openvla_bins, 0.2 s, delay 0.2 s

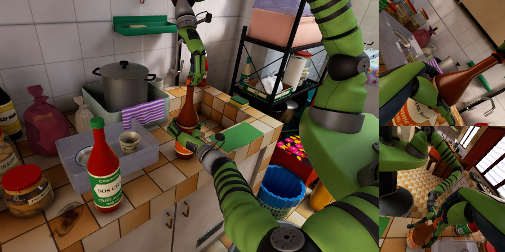R 9 -154 759, -10 83 55, 33 55 -77, 28, tips 14 17 146, 23 59 144, 6 61 144. L 3 -13 864, 3 -55 84, 100 9 3, 83, tips 15 9 145, 23 -89 144, 6 -90 144. Camera 607, 9 -83 -55

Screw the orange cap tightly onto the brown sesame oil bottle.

128 130 129 128 128 128 28 128 128 128 128 128 128 128 128 128 128 128 128 128 128 128 148 128 128 128 128 128 128 128 128 128
